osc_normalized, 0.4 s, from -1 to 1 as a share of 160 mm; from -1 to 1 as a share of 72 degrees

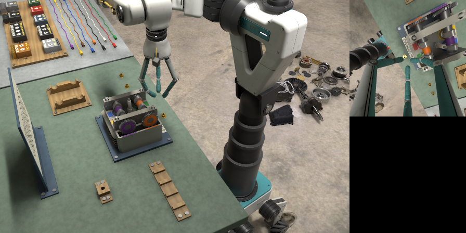R 326 -140 122, 0 0 -100, 44 -90 0, 21, tips 0 -21 199, 13 7 199, -13 8 199. Camera 760 571 777, -42 -60 -68, -82 57 0

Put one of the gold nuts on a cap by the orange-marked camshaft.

[-0.082, -0.031, -0.266, 0.003, -0.003, 0.560, 0.77, 0.000, -0.005, 0.019, 0.074, 0.045, 0.029, -0.075, 0.045, 0.029]
